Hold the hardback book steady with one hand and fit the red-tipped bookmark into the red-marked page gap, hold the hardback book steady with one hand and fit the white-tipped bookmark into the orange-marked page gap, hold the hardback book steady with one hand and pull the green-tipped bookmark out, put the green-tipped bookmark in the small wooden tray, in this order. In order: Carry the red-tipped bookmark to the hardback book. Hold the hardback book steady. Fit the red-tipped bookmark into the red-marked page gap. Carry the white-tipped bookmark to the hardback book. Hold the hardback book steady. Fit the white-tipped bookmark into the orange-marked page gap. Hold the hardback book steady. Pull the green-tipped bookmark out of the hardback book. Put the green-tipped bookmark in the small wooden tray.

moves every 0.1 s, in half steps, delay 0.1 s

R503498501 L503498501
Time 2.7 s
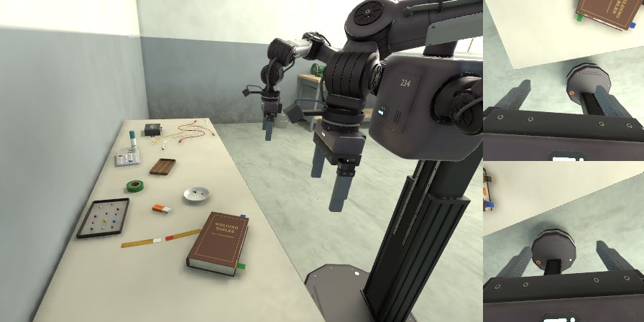C525 R529577477500600500499500600110e574498534 L544562355500600500499500600110e613476327

R503494501 L503494501
R501486502e498488496 L503486501e493486504
R501474502e496474497 L503472501e493472504
R504460503e498464496 L504460503e495462503
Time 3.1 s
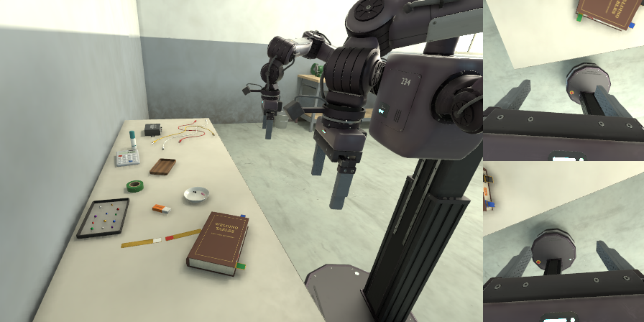C525 R528575477500600500499500600110e574497534 L544560355500600500499500600110e613475327

R505452502e498460496 L504452503e496458505
R503452501e498460496 L503452501e496456505
R503456501e498460496 L503454501e494456505
R503458501e498460496 L501458502e493458504
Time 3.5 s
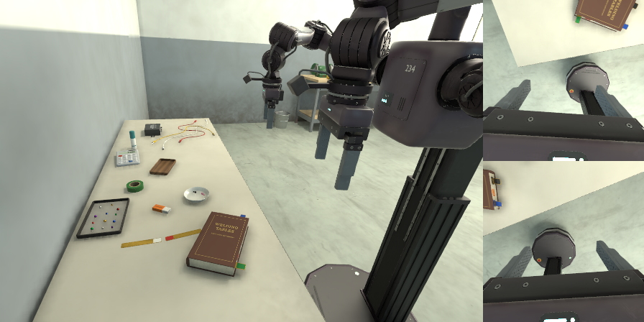C525 R529563477500600500499500600110e574485534 L544549355500600500499500600110e614463328

R501460502e498460496 L501458502e493460504
R501462502e496464497 L503462501e493462504
R503462501e496464497 L504462503e495462503
R503462501e496464497 L504460503e495460503
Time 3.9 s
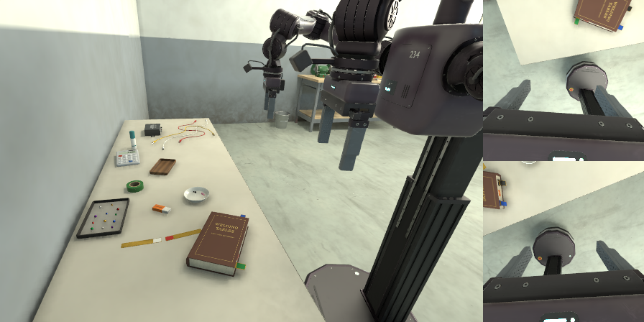C525 R528556477500600500499500600110e574479534 L544541355500600500499500600110e613457328

R504462503e496462497 L503460501e493460504
R504460503e498462496 L503460501e493460504
R503460501e498462496 L504462503e493462504
R503462501e496464497 L503462501e493462504
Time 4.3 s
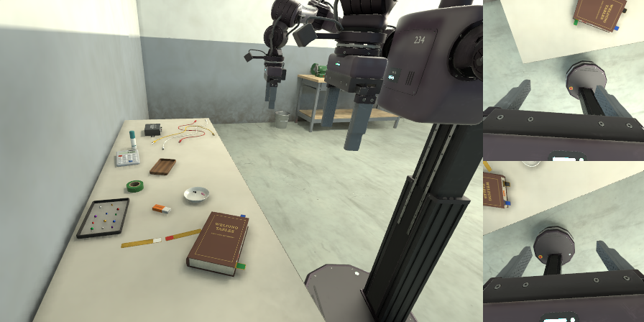C525 R529547477500600500499500600110e574470534 L544533355500600500499500600110e613448328

R503464501e496464497 L503464501e492462502
R503470501e496466497 L503470501e491464500
R503482501e496476497 L504480503e489474501
Le492488502
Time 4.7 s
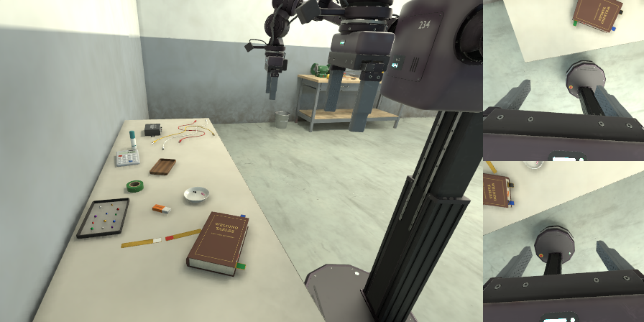C525 R529540477500600500499500600110e574462534 L544526355500600500499500600110e613440327

hold
L503498501
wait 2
R504498503
B504500501
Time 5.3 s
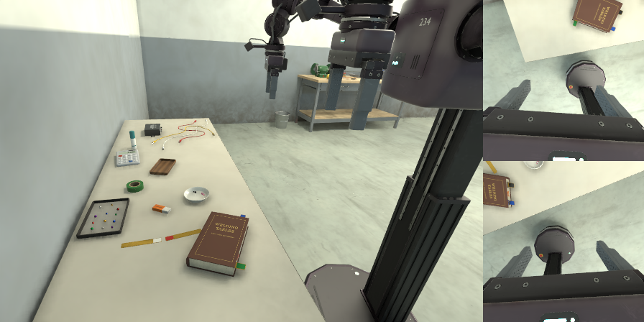C525 R528540476500600500499500600110e574461534 L544525355500600500499500600110e613439327

B509500504
B515501506
B520501507
B524502509
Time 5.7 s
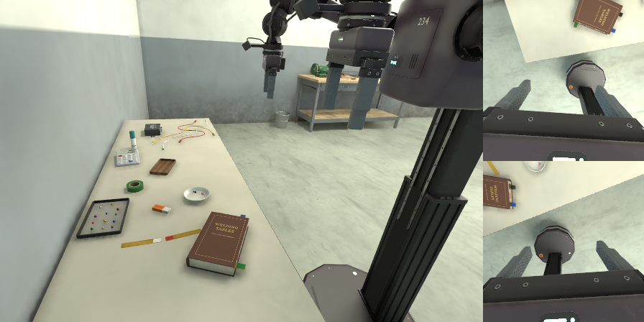C525 R525539475500600500498500600110e569461533 L542525354500600500498500600110e610438327

B528502511
B533502513
B537502514
B540502515
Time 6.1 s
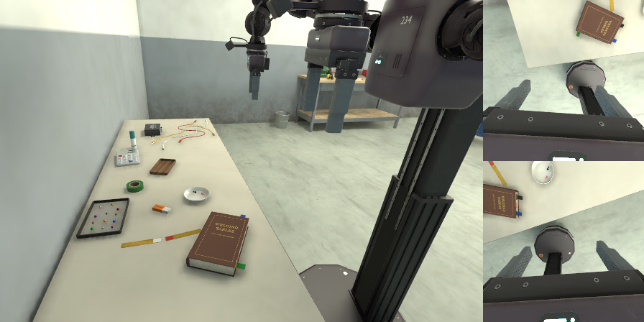C525 R511540470500600500495500600110e553461529 L532525350500600500495500600110e601439325

B542503516
B544503517
B546503518
B548503518
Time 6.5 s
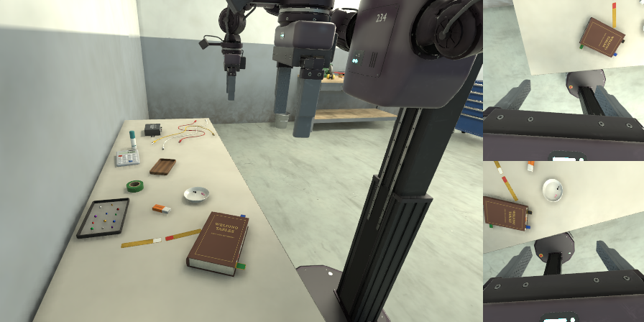C525 R491540462500600500490500600110e530461523 L518525342500600500490500600110e588439321

B548503518
B547503518
B547503518
B547503518
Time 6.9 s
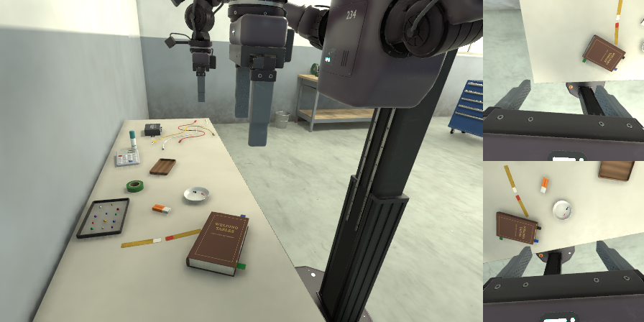C525 R468540451500600500484500599110e504461514 L502525333500600500484500599110e574439316

B544503517
B542502516
B539502515
B536502514
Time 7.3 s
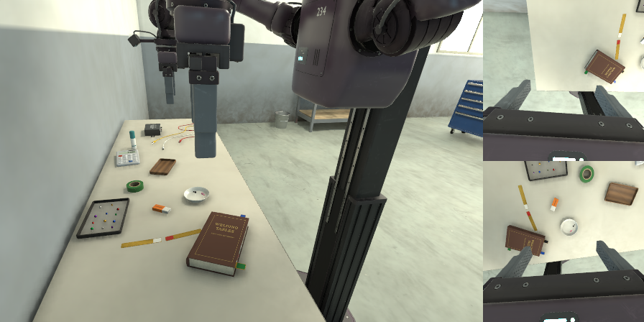C525 R445540438500600500479500598110e475460502 L486525322500600500478500598110e558439309

B532502513
B528502511
B524502509
B519501507
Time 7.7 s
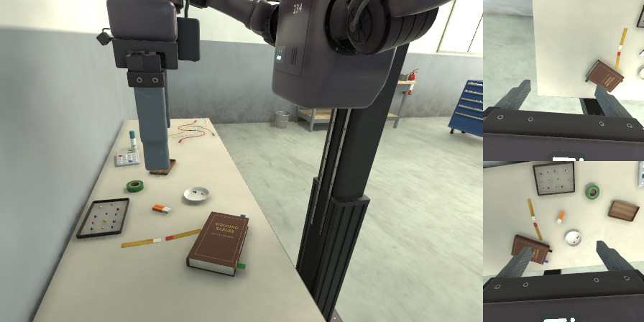C525 R432540429500600500475500597110e460460495 L477525315500600500475500597110e550439305

B514500505
B509500503
hold
hold
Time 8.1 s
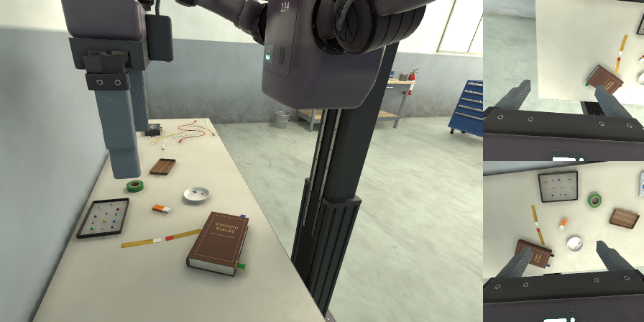C525 R426540426500600500474500596110e456460493 L473525313500600500474500596110e547439303

hold
hold
hold
hold
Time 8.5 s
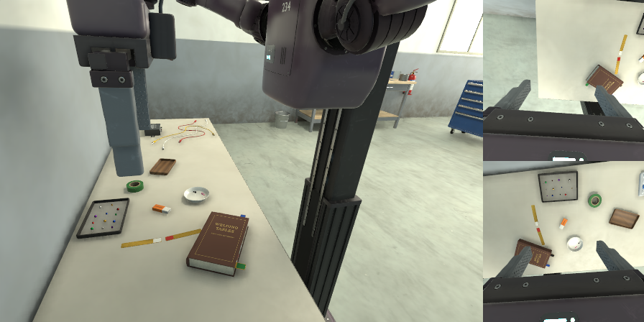C525 R427539426500600500474500596110e455460493 L474525313500600500474500596110e547439303

L503510510505506504460
L510522520512516510460
L518540531520530517460
L523558544527542526500
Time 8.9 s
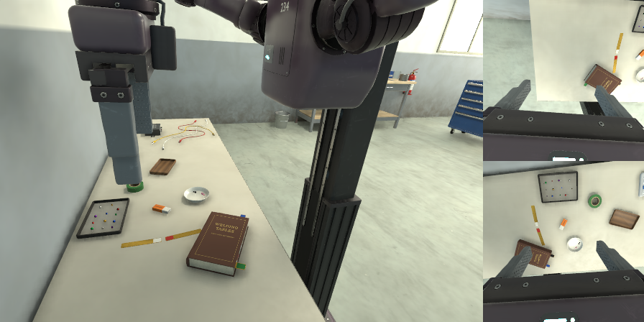C525 R426540426501600500474500596110e455461493 L474528315497600505479495598110e550442301

L523574558531554533460
L521582566528562537460
L513568559519552533460
L508548545508540525460
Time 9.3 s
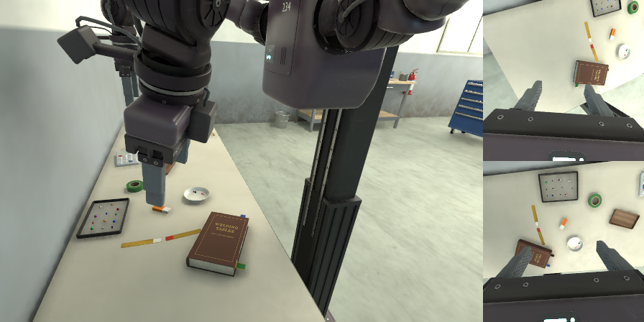C525 R427539426500600500474500596110e455461493 L478544326481593531523474594068e564466290

L508540541503536523500
L508540541503536523500
L509554552500546530500
L509578570494562537500
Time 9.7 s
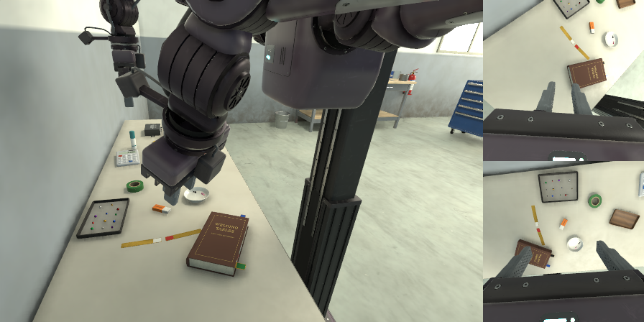C525 R427540426500600500474500596110e455461493 L479556337474586543559478578028e568480289

R503498501 L502588578487568540500e487650505
L496588579481570541500e476650519
L489584582475572538500
L486584586468572535500
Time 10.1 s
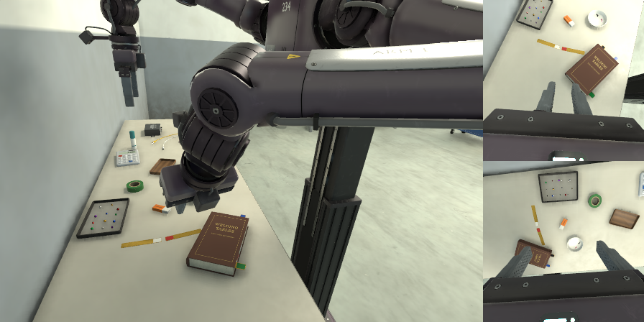C525 R427539426500600500474500596110e455460493 L478573352473583549590504544028e565504290

L483582588466574529500e422606545
L478580584463572524500e405588552
L473580582460572519500
L473578582459574512500
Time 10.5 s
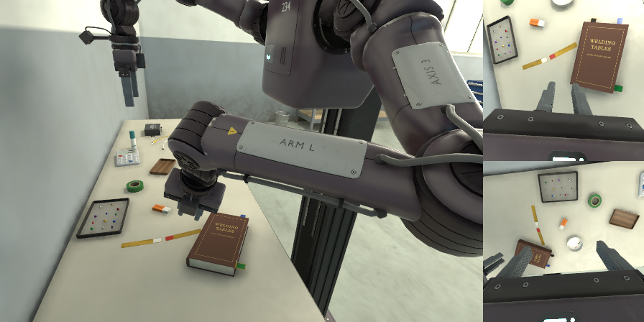C525 R427540426500600500474500596110e455460493 L474592371479589541594529485028e549528300

L471574583458574506500e361542588
L470570581459572499500e340504590
L472562571461566495500e343474593
L473552557468556494500e367462599
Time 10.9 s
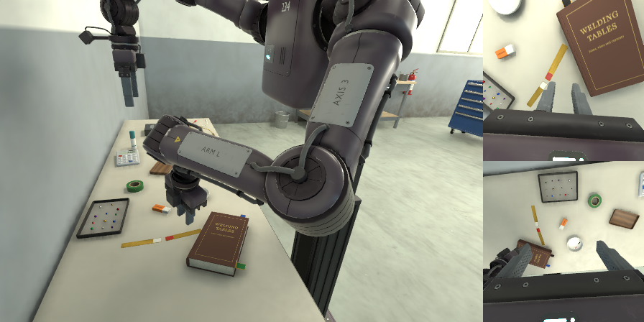C525 R427540426500600500474500596110e455460493 L467610389493598519567519429028e519537319

L482536539477538494500e412470582
L491520523485524497500
L498508510493512499500
hold
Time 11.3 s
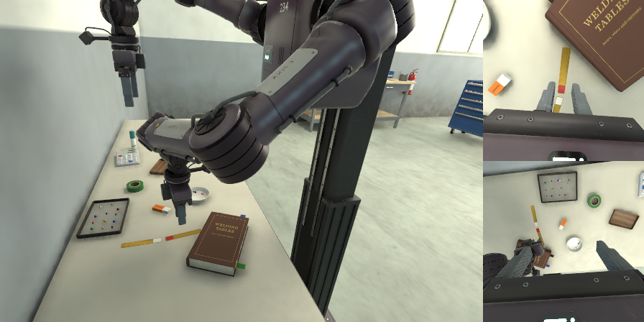C525 R426540427500600500474500596110e456460493 L462619399501600500540500408028e498531337

hold
hold
hold
hold
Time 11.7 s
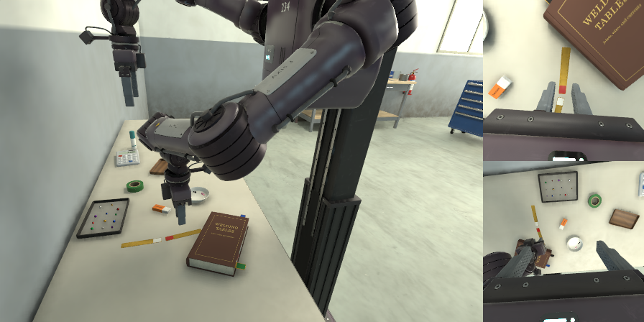C525 R427540426500600500474500596110e456460493 L462619399500600500539500408028e498531337

hold
L505498502
hold
hold
